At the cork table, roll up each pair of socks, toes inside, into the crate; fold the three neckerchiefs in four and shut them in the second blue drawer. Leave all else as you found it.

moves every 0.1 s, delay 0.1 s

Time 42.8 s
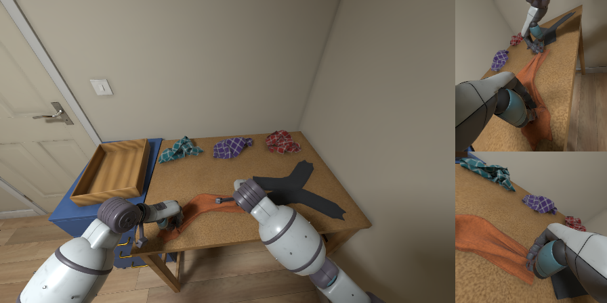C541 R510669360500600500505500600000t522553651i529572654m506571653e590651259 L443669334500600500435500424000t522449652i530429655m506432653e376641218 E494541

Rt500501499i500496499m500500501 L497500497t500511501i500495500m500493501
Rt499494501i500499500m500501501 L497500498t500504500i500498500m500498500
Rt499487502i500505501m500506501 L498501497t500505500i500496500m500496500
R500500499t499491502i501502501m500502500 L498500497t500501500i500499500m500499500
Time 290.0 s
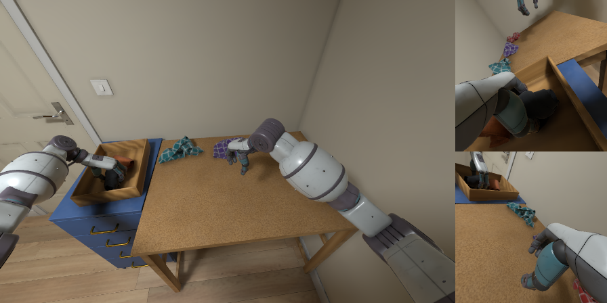C541 R508633381500600500443500582056t521520653i530596655m506596655e609620297 L357667393500600500407500463036t522471653i530415655m506415654e362599283 E494541

Lt500502501i500497500
hold
hold
Lt500503500i500497500m500497500
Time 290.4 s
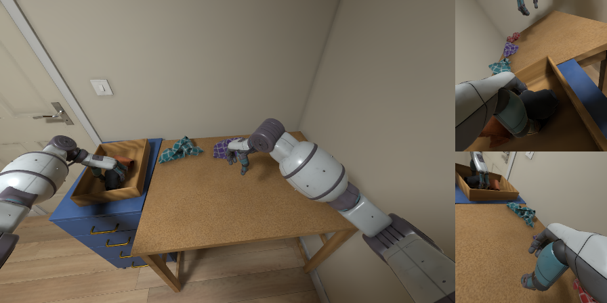C541 R508633381500600500443500582056t521520653i530596655m506596655e609620297 L357667393500600500407500463043t521474654i530410655m506410654e362599283 E494541

Lt500504500i500495500m500496500
Lm500496500
hold
hold
hold
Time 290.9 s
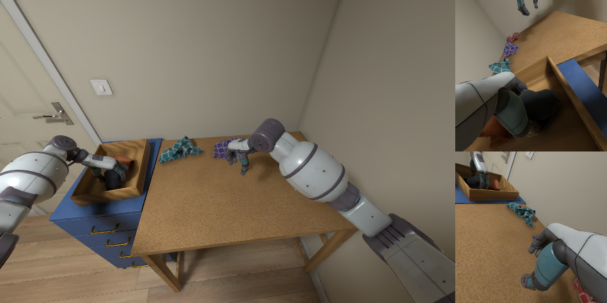C541 R508633381500600500443500582056t521520653i530596655m506596655e609620297 L357667393500600500407500463051t521477654i530406655m506406654e362599283 E494541

Lt500502500i500499500m500498500
Lt500505500i500496500m500495500
L499499500
hold
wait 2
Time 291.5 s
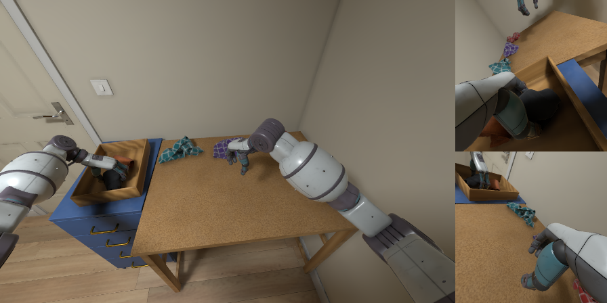C541 R508633381500600500443500582056t521520653i530596655m506596655e609620297 L356667393500600500407500463060t521482654i530402655m506401655e362599283 E494541

Lt500502500i500498500m500499500
Lt500505500i500495500m500496500
L500500501
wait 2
Lm500499500
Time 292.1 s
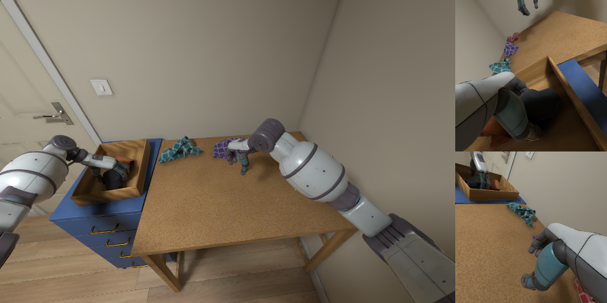C541 R508633381500600500443500582056t521520653i530596655m506596655e609620297 L356667393500600500407500463069t521487654i530397655m505397654e363599283 E494541

Lt500503500i500498500m500497500
Lt500505500i500495500m500495500
hold
hold
Lt500503500i499498500m500498500
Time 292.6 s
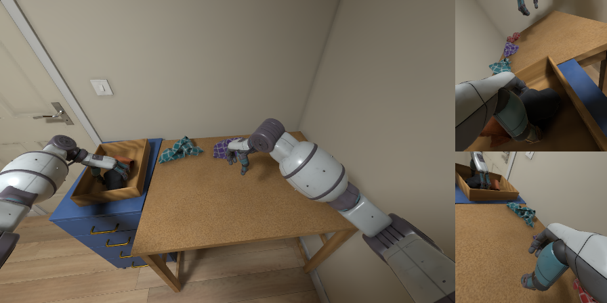C541 R508633381500600500443500582056t521520653i530596655m506596655e609620297 L356667393500600500407500463079t521491654i530392655m505392654e363599283 E494541

L499499500t500506500i499495500m500495500
Li500495500
hold
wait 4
L501488499t500501500i500499500m500498500e493495496
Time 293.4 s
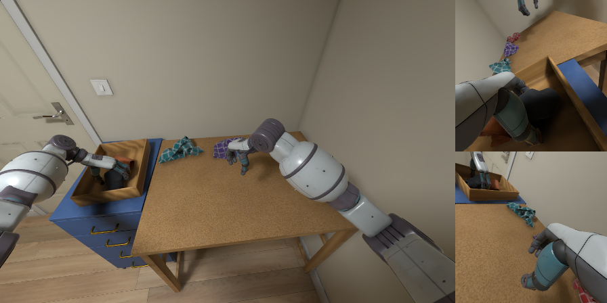C541 R508633381500600500443500582056t521520653i530596655m506596655e609620297 L356667393500600500407500463089t521497654i530387655m505388654e362599283 E494541

L501475499t500503500i500497500m500496500e489491494
L500462499e487488492
L501458498500499499500t501501500i500499500m500499500
L506457496500494499500
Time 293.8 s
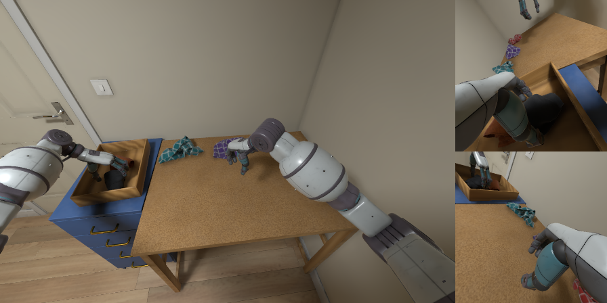C541 R508633381500600500443500582056t521520653i530596655m506596655e609620297 L356658393499600500407500463095t521500654i530385655m505385654e359596281 E494541

L512459496500488499500m501502500
L521462494500484499500t500501500i500499500m501500500
L528463493500483499500t500496500i500502500m500502500
L534467492500484500500t500500499i500500499
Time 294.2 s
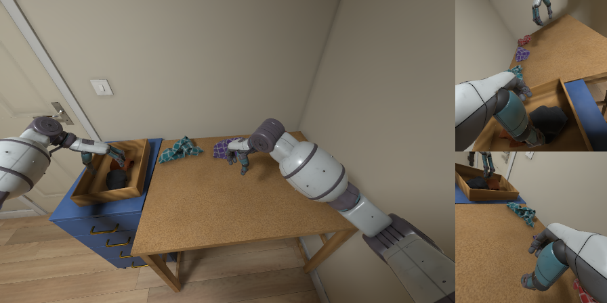C541 R508634381500600500443500582056t521520653i530596655m506596655e609620297 L361641391500600500413500451094t522499654i530385655m506385654e352594272 E494541

L537472492500484499500t500497500i500504500m500504500
L536479493501484499500i499500500m500501500e488497479
L534484493501484499500t500493501i500505501m500503500
L532488492500484499500t500499500i500501500m500501500
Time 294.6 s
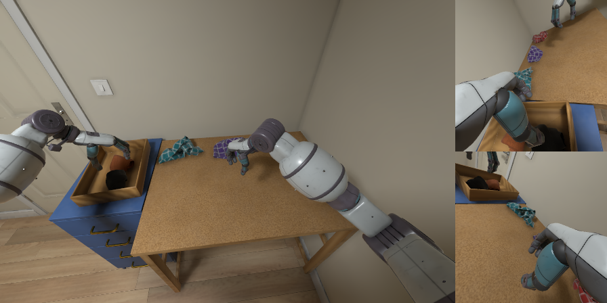C541 R508634381500600500443500582056t521520653i530596655m506596655e609620297 L375629388499600500427500432089t522497653i530387655m506388654e347594263 E494541

L533491492500484499500t500497500i500504500m500505500
L532491492500484499500t500498499m500505500
L533492492501484499500t500496500i500504500m500505500
L533492492501483499500i500504500m500505500
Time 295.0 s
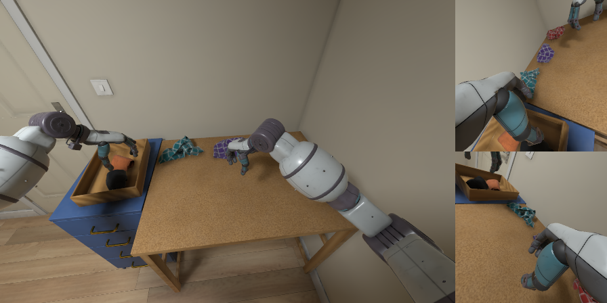C541 R508633381500600500443500582056t521520653i530596655m506596655e609620297 L388625385500600500444500417082t522493654i530390655m506392654e344593258 E494541

L534493492500483500500t500496500i500504500m500505500
L535494491500484500500i500504500m500505500
L536496491500484500500t500495500i500504500m500505500
L536497491500484500500i500504500m500505500
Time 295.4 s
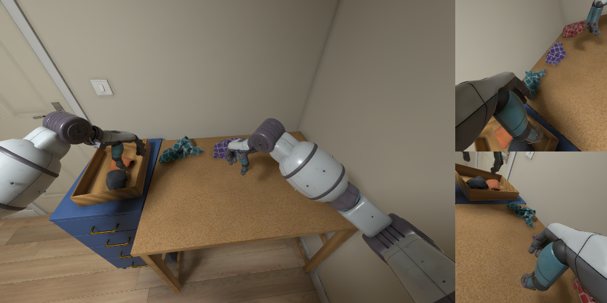C541 R508633381500600500443500582056t521520653i530596655m506596655e609620297 L402622381500600500466500406072t522489653i530395655m506398655e345595257 E494541

L534497492500484500500t500496500i500504500m500505500
L528498493500487500500t500496500i500505500m500503500
L520500495500491500500i500505500
L511500497500496500500t500496500
